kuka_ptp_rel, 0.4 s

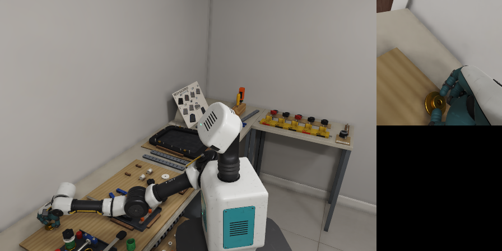R joints 57 6 39 -10 -58 23, 711 -336 817, 0 0 -100, 91 -41 0, 13, tips 18 27 106, 17 67 108, 7 43 74, -10 40 66, -22 39 60. Torso joints 300. Base. Camera 238 713 1773, -12 -90 -42, -99 12 2

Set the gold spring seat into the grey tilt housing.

PTP_REL {A1 0.16, A2 0.01, A3 -0.72, A4 -0.06, A5 0.55, A6 0.10}
GRIP(8.9)
SET_thumb({thumb_x 0.0, thumb_y 2.0, thumb_z 0.1})
SET_index({index_x 0.9, index_y -2.0, index_z 0.6})
